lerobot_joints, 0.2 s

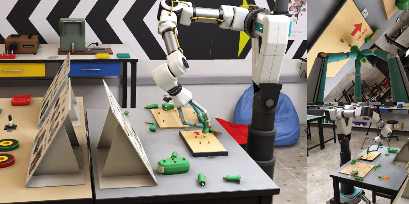R joints 98 0 -119 101 133 -74 -120, 271 59 78, -61 -21 -76, -71 -29 65, 12, tips 0 -8 197, 14 8 199, -12 7 199. Torso joints 450. Base. Camera 576 1812 709, -5 -96 -29, -100 5 3
{"j1.pos": 97.8, "j2.pos": 0.2, "j3.pos": -119.0, "j4.pos": 101.1, "j5.pos": 133.5, "j6.pos": -74.1, "j7.pos": -119.5, "grip.pos": 7, "thumb_x.pos": 0.0, "thumb_y.pos": -7.7, "thumb_z.pos": 196.7, "index_x.pos": 13.6, "index_y.pos": 7.8, "index_z.pos": 198.8, "middle_x.pos": -12.1, "middle_y.pos": 7.0, "middle_z.pos": 198.7, "t1.pos": 450.2, "forward.pos": 0.0, "left.pos": 0.0, "turn_left.pos": 0.0}

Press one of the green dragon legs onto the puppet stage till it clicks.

{"j1.pos": 98.5, "j2.pos": 0.0, "j3.pos": -119.5, "j4.pos": 102.7, "j5.pos": 132.1, "j6.pos": -72.3, "j7.pos": -118.1, "grip.pos": 17, "thumb_x.pos": 0.0, "thumb_y.pos": -1.7, "thumb_z.pos": 194.7, "index_x.pos": -30.4, "index_y.pos": -3.3, "index_z.pos": 176.8, "middle_x.pos": 31.8, "middle_y.pos": -3.0, "middle_z.pos": 176.8, "t1.pos": 450.2, "forward.pos": 0.0, "left.pos": 0.0, "turn_left.pos": 0.0}
